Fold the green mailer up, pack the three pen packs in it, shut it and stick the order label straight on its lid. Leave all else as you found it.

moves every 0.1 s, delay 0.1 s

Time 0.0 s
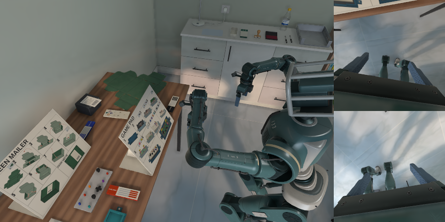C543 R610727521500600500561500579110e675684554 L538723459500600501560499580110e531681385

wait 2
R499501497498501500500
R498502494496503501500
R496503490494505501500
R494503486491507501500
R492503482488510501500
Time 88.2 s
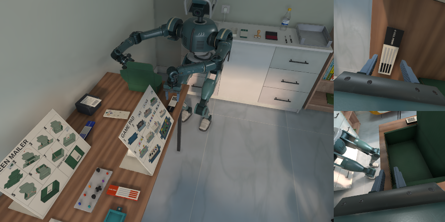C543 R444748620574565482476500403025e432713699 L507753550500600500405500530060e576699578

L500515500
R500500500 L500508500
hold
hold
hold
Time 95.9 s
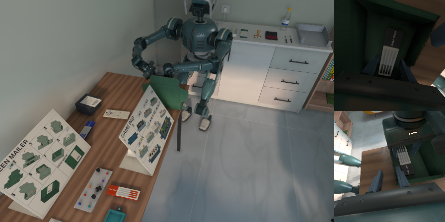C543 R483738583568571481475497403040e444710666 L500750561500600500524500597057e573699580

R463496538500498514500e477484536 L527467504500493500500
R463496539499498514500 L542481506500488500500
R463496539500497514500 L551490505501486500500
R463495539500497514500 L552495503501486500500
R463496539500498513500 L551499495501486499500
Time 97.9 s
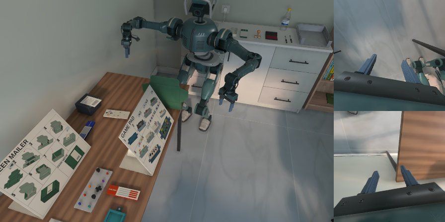C543 R418730658491598485498485401060e434696737 L592744521499600501436499577070e637695580

L537506478499489499500
L527504483499492500500
L515501490499495500500
hold
hold
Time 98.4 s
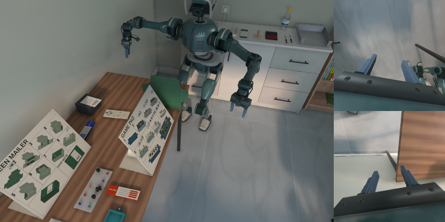C543 R418730658491598485498485401060e434696737 L606746512499600500425499566070e637696580

L500500500
hold
B500502499
B501506496
B502510493
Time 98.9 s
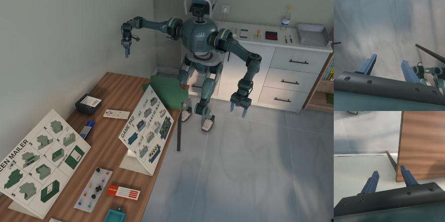C543 R418730659491598485498485401060e434696737 L606746511500600500425500566070e637696580

B503515490
B503518488
B504522485
B504525483
B505528481
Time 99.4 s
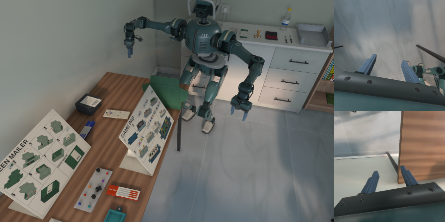C543 R424730659490598486493485401060e442696737 L605746503500600500428500570070e639696571

B505531480
B506534478
B506535477
B507537475
B507538475
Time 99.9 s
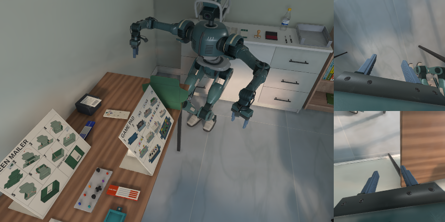C543 R435730658489598486485485402060e459696734 L603746488500600500434500575070e642696554

B507538475
B507538474
B507538474
B507537475
B507535477
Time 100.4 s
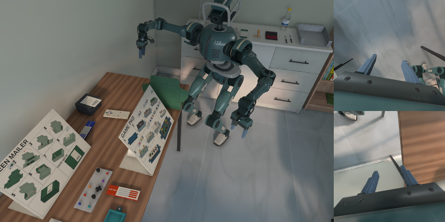C543 R447730656488598487476485404060e479696730 L598746470500600500442500581070e643696533

B506533478
B505531479
B505529481
B505526483
B504522485
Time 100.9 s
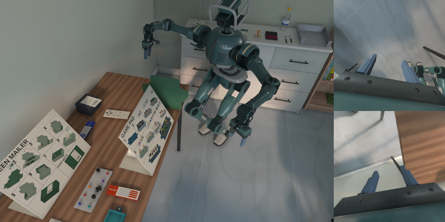C543 R458730653487598489469485406060e495696724 L594746456500600500448500586070e643696514

B503519487
B502515490
B502511493
B501507495
hold
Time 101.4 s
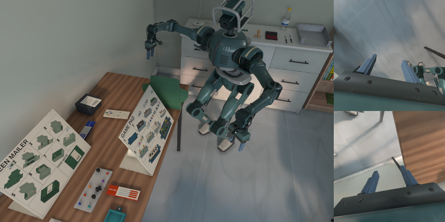C543 R463730651486598489465485408060e504696720 L591746449500600500452500588070e642696504

B501502498
B503504497
B505507493
B507511490
B509514487
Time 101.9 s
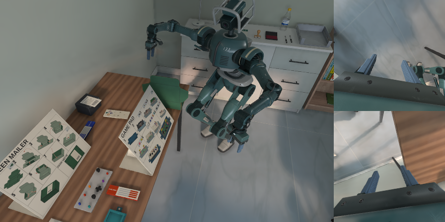C543 R463730651486598489463485408060e506696719 L588746447500600500453500588070e641696501

B511517484
B512520481
B514522479
B516524476
B518527474
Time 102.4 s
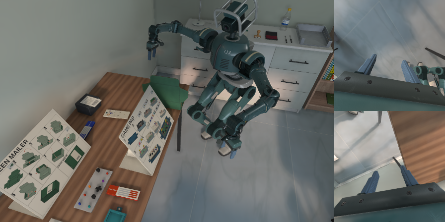C543 R466730649486598490457485411060e513696715 L577746437500600500459500591070e634696488

B519529472
B520531470
B521533468
B523534467
R500500500 B524535466
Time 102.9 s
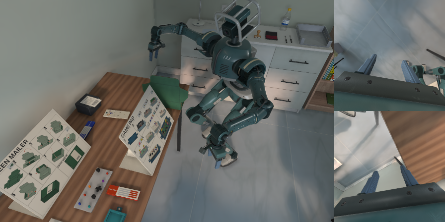C543 R470730645485598492447485416060e523696706 L556746422500600500470500595070e619696467

B524536464
B524538463
B525538463
B526539463
B526539462
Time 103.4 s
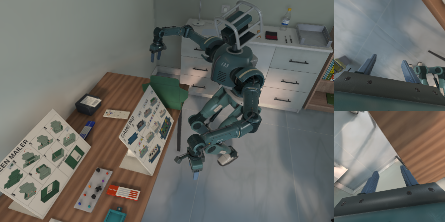C543 R474730640484598494436485424060e535696693 L529746407500600500483500599070e598696444

B526539462
B526538463
B525538463
B524536464
B524535466
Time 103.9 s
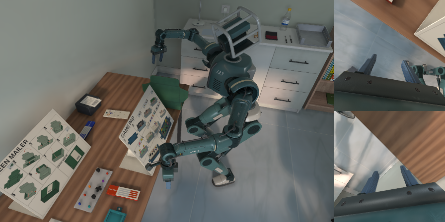C543 R478730634483598497426485434060e546696677 L498746396500600500497500600070e572696422

B523534467
B522533468
B520531470
B519530471
B518528473
